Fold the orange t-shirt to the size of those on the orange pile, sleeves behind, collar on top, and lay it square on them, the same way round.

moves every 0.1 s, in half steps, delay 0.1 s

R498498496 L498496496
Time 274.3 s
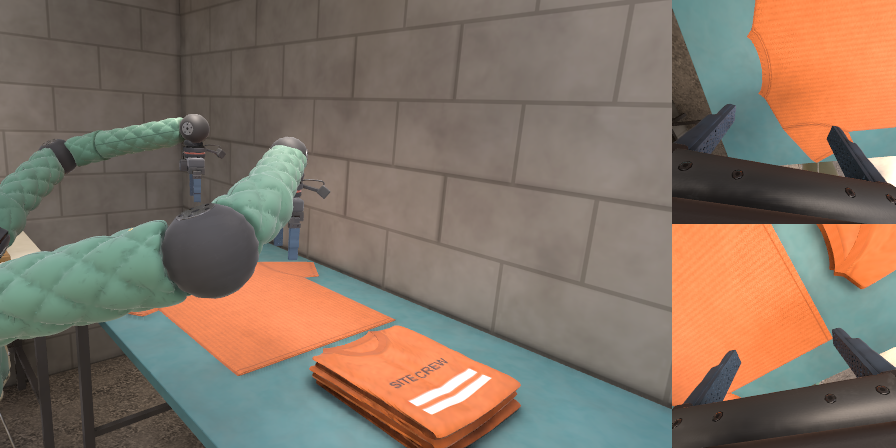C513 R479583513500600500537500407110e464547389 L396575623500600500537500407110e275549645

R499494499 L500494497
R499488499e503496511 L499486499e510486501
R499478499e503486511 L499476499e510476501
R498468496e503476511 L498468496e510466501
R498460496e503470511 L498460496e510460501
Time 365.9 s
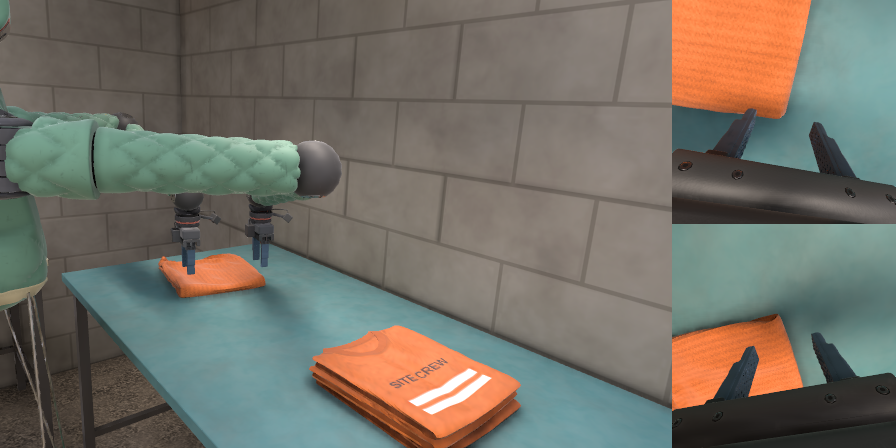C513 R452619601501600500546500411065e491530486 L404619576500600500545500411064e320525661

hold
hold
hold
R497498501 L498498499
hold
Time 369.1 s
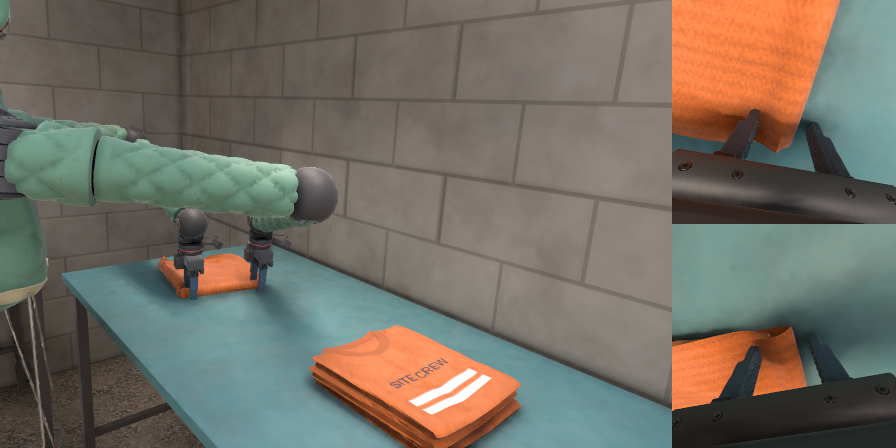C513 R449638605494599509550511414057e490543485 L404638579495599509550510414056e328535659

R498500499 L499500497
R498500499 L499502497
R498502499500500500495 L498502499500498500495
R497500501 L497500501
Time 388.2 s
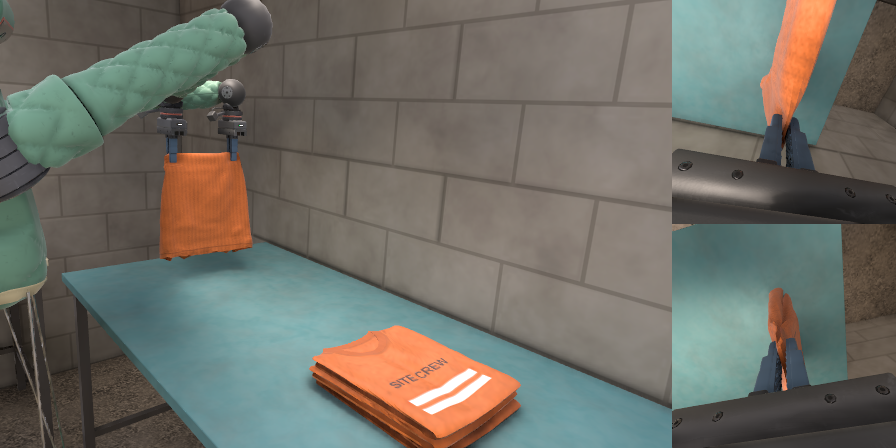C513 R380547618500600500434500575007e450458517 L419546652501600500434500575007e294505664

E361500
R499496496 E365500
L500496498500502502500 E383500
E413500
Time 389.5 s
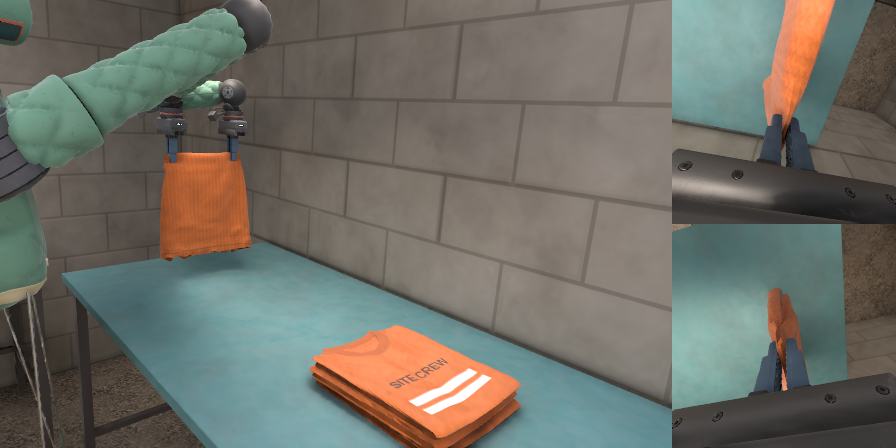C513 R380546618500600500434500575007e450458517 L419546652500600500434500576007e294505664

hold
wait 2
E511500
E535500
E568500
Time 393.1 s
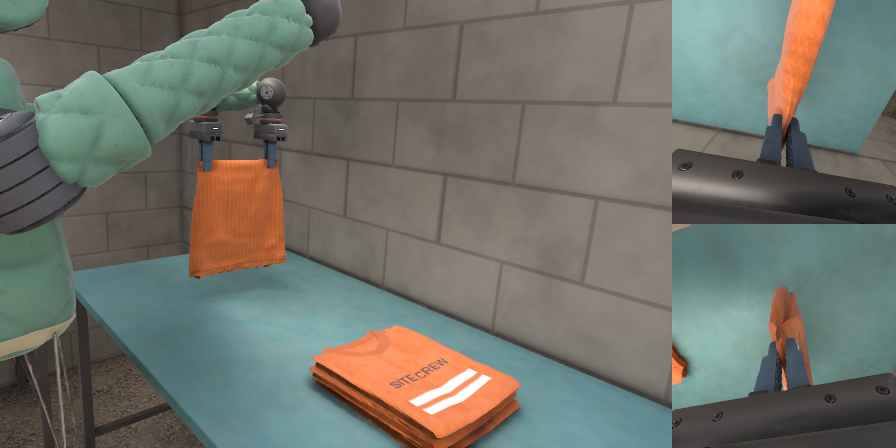C513 R419546573499600500434499575007e487458475 L458546608500600500435500576007e331505623

B500425500
B500425499
B500427499
B500427499
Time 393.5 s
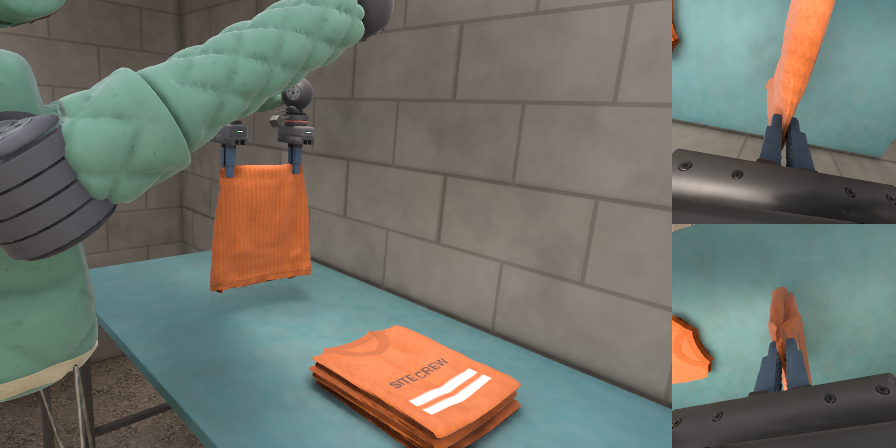C513 R440546550499600500434499575007e507458452 L479546584500600500435500576007e352505599

B500427500
B500431500
B500434499
B500440499
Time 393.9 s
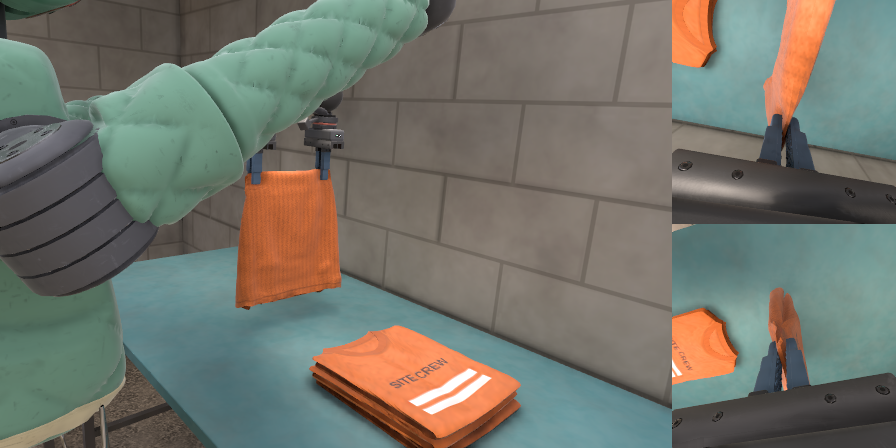C513 R460546527499600500434499575007e527458429 L499546561500600500435500576007e372505576

B500442500
B500448500
B500453500
B500459500
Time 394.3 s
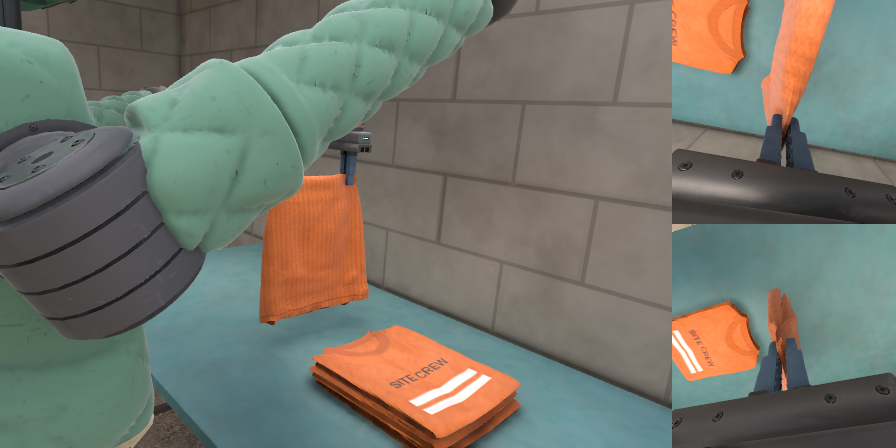C513 R477546508499600500434499575007e546458407 L516546542500600500435500576007e391505554

B500465500
B500472500
B500479500
B500487500
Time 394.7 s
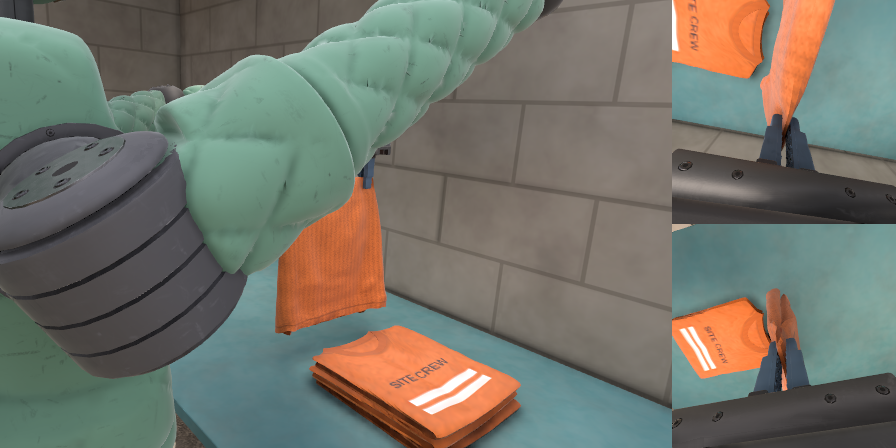C513 R484546499499600500434499575007e553458399 L524546533500600500435500576007e398505546

B500494500
hold
hold
hold
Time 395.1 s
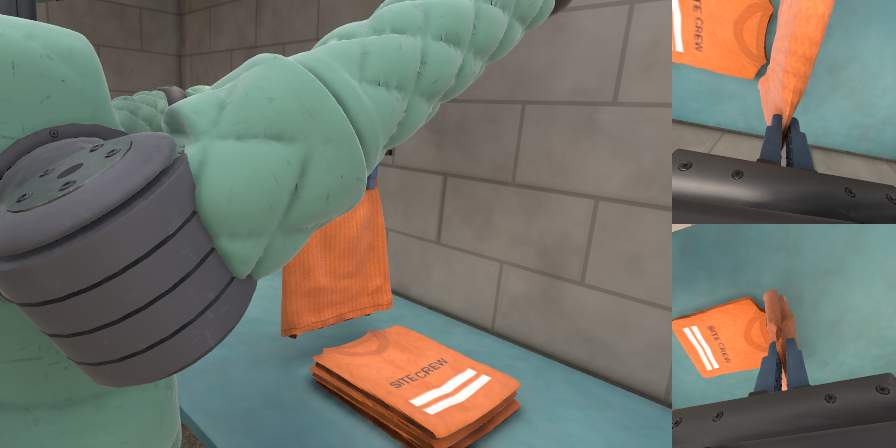C513 R485547498500600500434500575007e555458397 L525546532500600500435500576007e400505543

hold
L502496493
hold
R497498497
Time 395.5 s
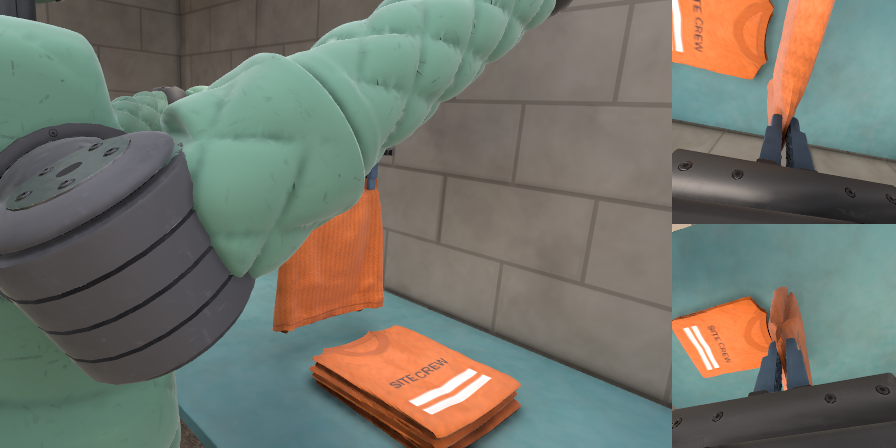C513 R486546497499600500434499576007e556458396 L525546531500600500435500576007e400505543

L499496499
hold
hold
hold
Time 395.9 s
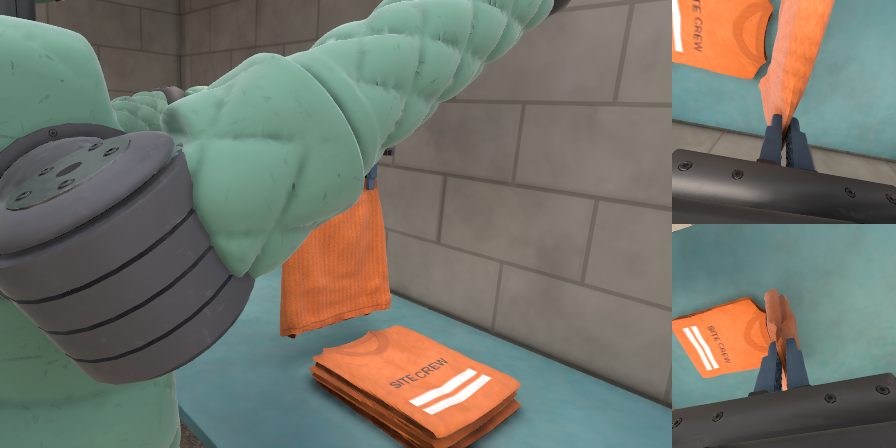C513 R485547497500600500434500575007e556458396 L525546532500600500435500576007e400505543

hold
hold
hold
hold
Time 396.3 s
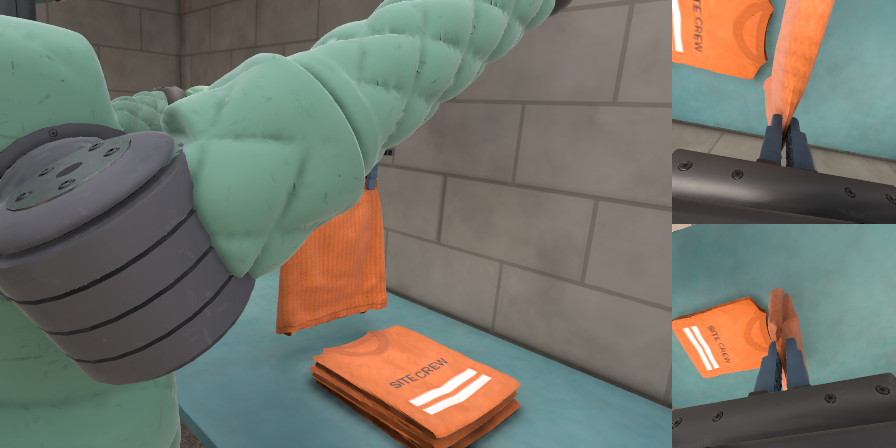C513 R486547497500600500434500575007e556458396 L525546531500600500435500576007e400505543

hold
hold
hold
hold
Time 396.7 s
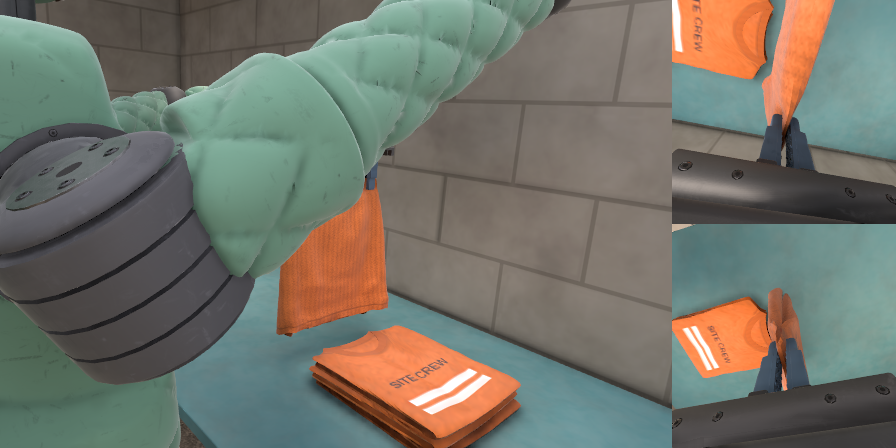C513 R486547497500600500434500575007e556458396 L525546532500600500435500576007e400505543

hold
hold
hold
hold
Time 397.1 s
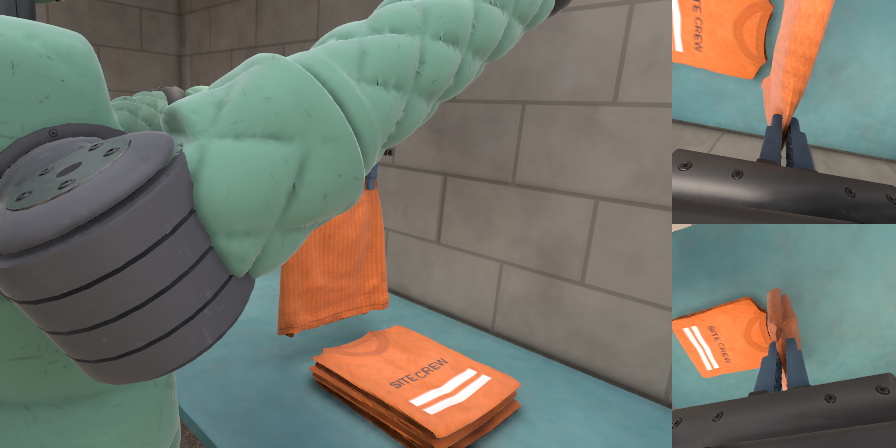C513 R486547497500600500434500575007e556458396 L525546531500600500435500576007e400505543

hold
hold
hold
R502500496 L500498494
R506514492 L503514492
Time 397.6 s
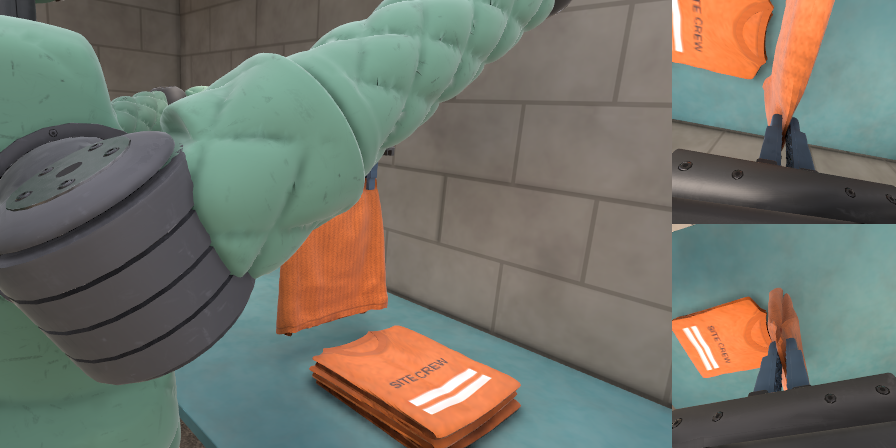C513 R486547497500600500434500575007e556458396 L525546532500600500435500576007e400505543

R509530486 L509532486
R516534479 L516536479501498501500
R521526472 L522528474
R525516465503500503500 L527516467504500502500
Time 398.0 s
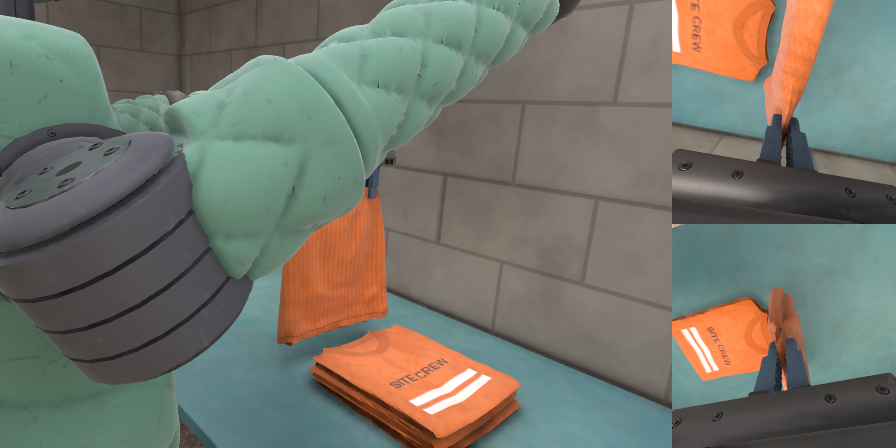C513 R488553495500600500434500575007e559461394 L527553529499600500434499575007e404508544

R528510463506500503500 L527510464506502503500e544500494
R530508461506500503500 L530506461506502503500
R528508463504500504500 L530506461504500504500
R529510464505500506500 L529510464504500504500
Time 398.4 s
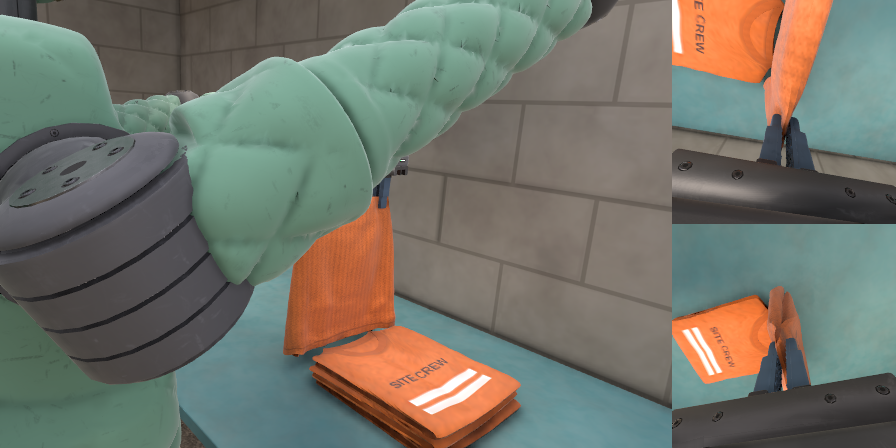C513 R494556487497600504434496575007e567462386 L534556522497600504434495575007e412507542

R528512466505500506500 L528514466507500504500
R528514466505500506500 L528514466507500504500
R528516463508500506500 L528516463508500506500e558502486
R527516464508502506500 L527516464507502507500e561498484
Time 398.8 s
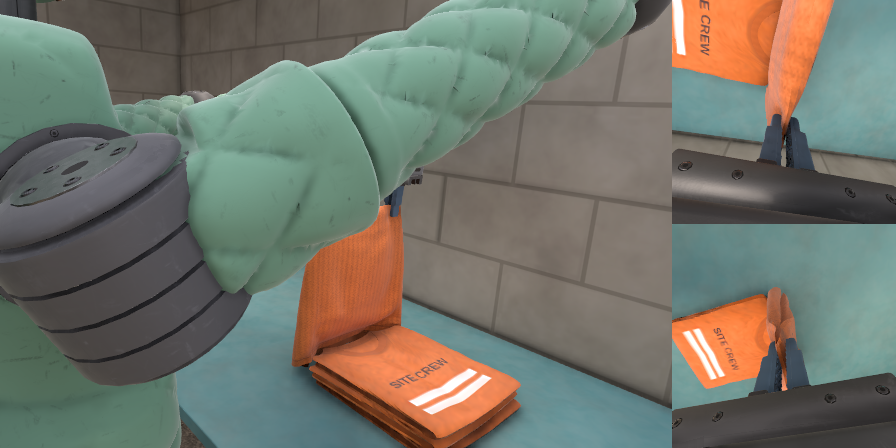C513 R501560481493599507434490575007e575466376 L540560515494599508434490574007e422506540

R527518464507502507500 L527518464507502507500
R525522465507500507500 L527520467508500506500
R525526468508500506500e532532464 L525524468508500506500
R524528470508500506500 L525528468508500506500
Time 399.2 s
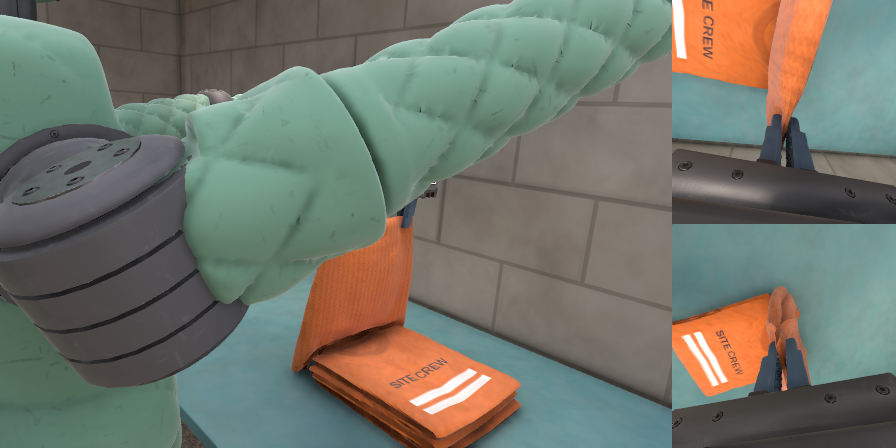C513 R506565474488598513435482574007e582470367 L546564508488598513435482574007e432506537

R522528468507500507500 L525528468508500506500
R524528470507500507500 L524530470508500506500
R524530470508500506500 L524530470508502506500
R524532470508500506500 L522530468507502507500e562512475
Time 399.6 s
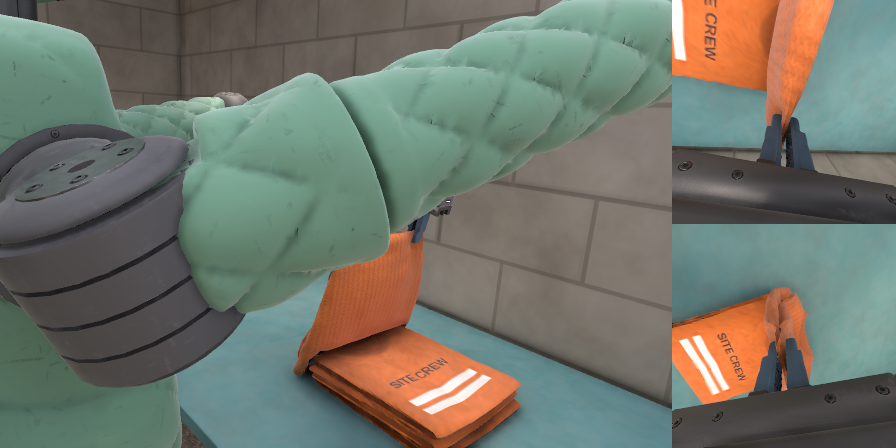C513 R512571468484597518436476573007e588476358 L551571502484597519436475573007e442508534

R524532467508500506500 L524530470507500507500
R524530470507500507500 L524530470508500506500
R522530471507500507500 L524532470508500506500
R522532471508500506500 L522532471508500506500
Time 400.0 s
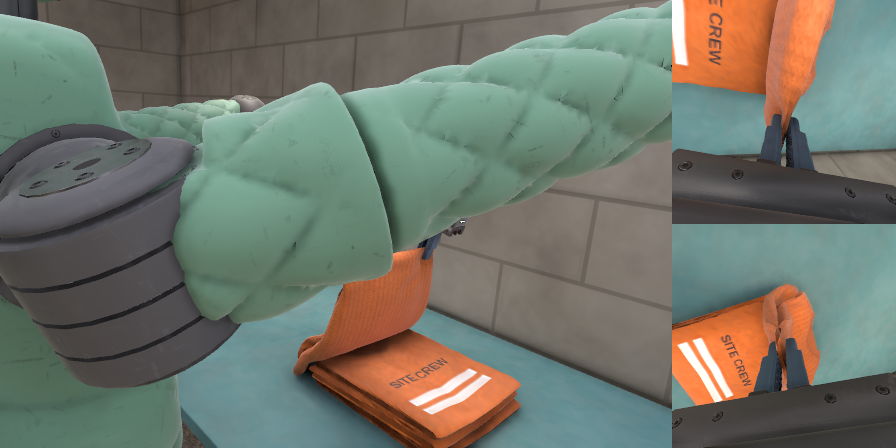C513 R517578462479595523437469571007e594484348 L556579496479595524437469571007e452509529

R522532471508500506500 L521532472508500506500
R521532472508500506500e521544458 L521530472508500506500
R519532474507500507500e520544460 L521530472508500506500
R519532474507502507500 L521532472507502507500
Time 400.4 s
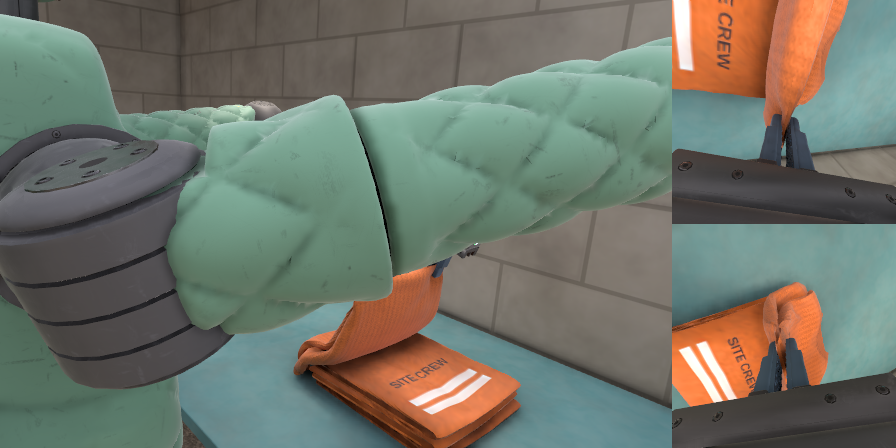C513 R522585456475593528439463569007e597489341 L561585491475593528439463569007e459512525

R521534472508500506500 L519532474507502507500e555518465
R519532474508500506500 L521532475508500506500
R519530474508500506500 L519530474508500506500
R519532474507500507500 L519532474508500506500
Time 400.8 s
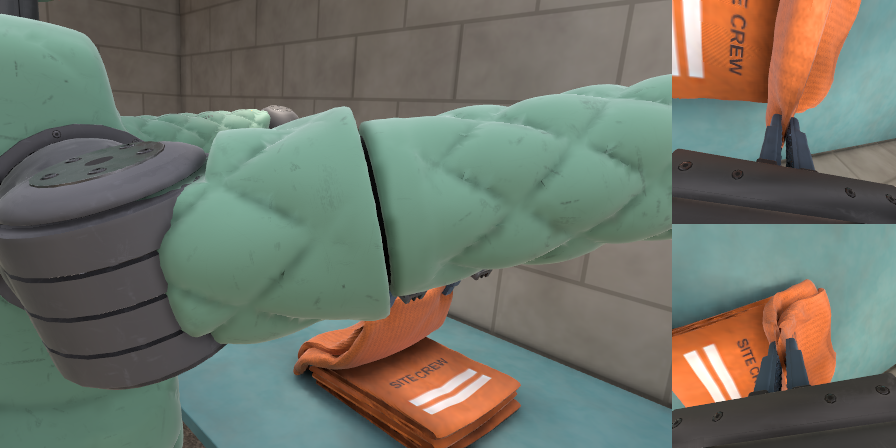C513 R527593450470589534441455567007e601500328 L566594485470589534441455567007e472515517

R519530477507500507500 L521528475508500506500e552506456
R518532475508500506500 L521530475508500506500e558492448
R518530475508500506500 L518528475508500506500e557504449
R519530474507500507500 L518528475508500506500e554522452
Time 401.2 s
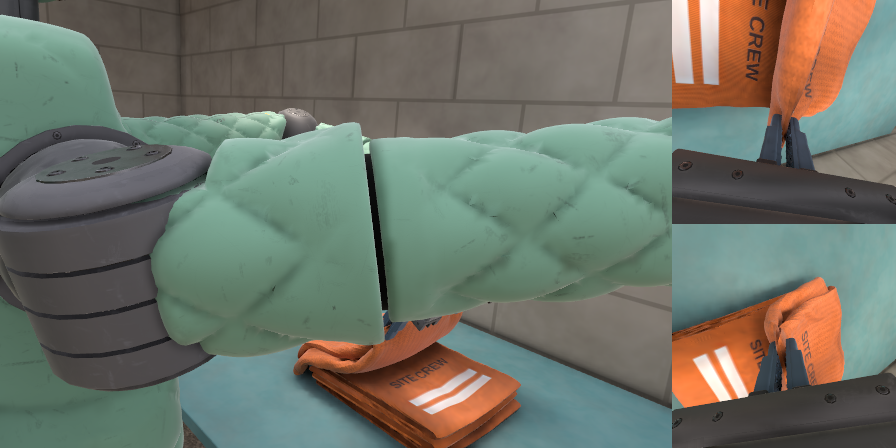C513 R531600445466586538443449565007e603506320 L571600480467586538443449565007e479514511

R518530475507502507500 L518530475507500507500e550530453
R518528475508502506500 L519528477507500507500
R518528475508500506500 L521528475508500506500
R519526474508500506500e498536460 L519526474508502506500
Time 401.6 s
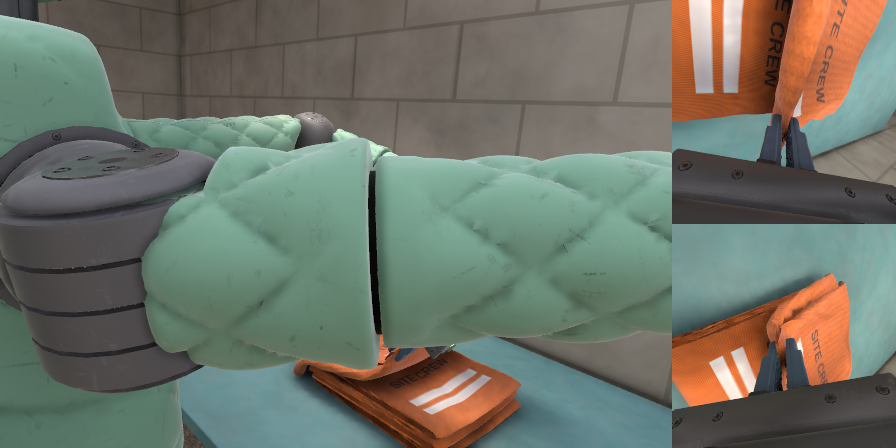C513 R537607439462582544446442561007e603516307 L576608474462581543446442561007e490518500

R519526474508500506500e497540459 L519526474508502506500
R519524474508500506500e496544457 L521524472508500506500
R521524472507500507500 L521522472508500506500
R521520472508500509500 L521520472510500507500
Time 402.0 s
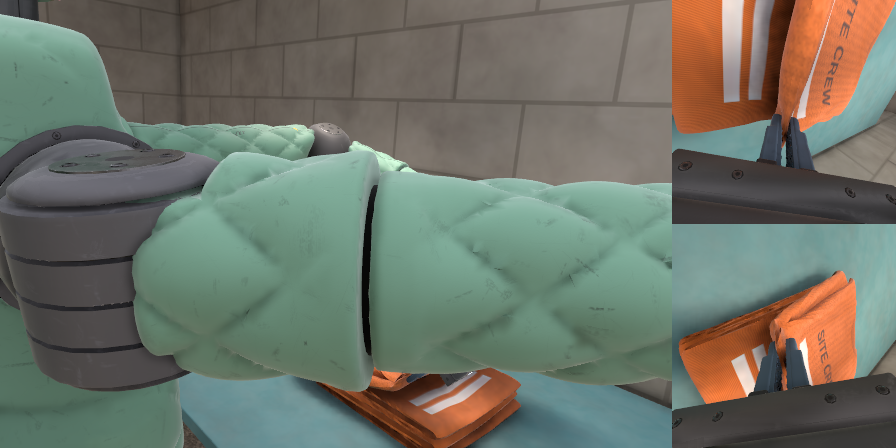C513 R542613434458577548449436558007e602523296 L581614468458577548449436558007e498523491

R519520474510500507500 L519520474510500507500
R512512483 L513510482
hold
hold
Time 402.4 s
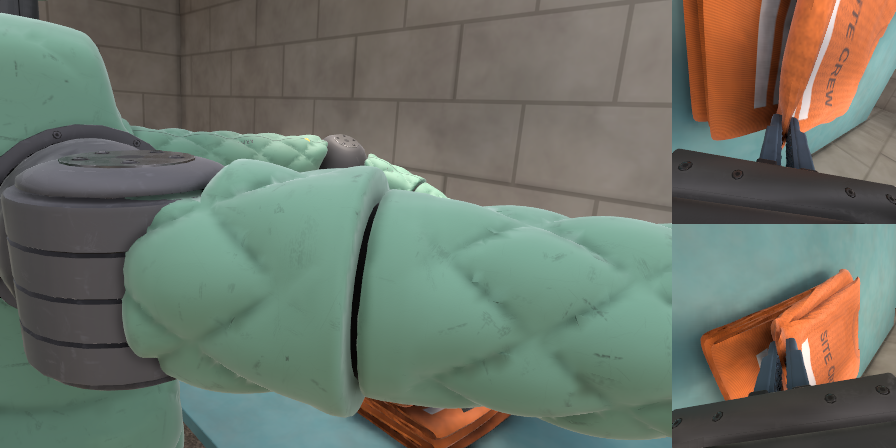C513 R546617429455573552452431554007e601528289 L585617463455573552452431554007e503526485

R494496503
hold
hold
hold
